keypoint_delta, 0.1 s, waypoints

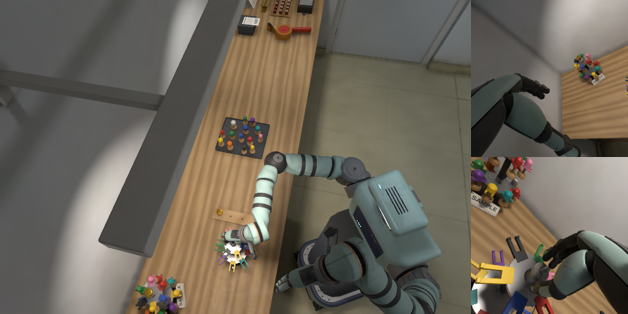R -83 1263 324, -3 100 1, -97 -3 24, 33, tips 13 16 105, 18 63 106, 3 60 105. L 109 858 118, 0 100 0, 95 0 30, 81, tips 13 10 103, 18 -89 104, 3 -90 105. Base. Camera 1498, -5 87 49, 100 6 0

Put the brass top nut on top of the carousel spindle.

R489470528511501505489500495t500495500i499504499m500506500 L500500500500500500500500499 B500501501
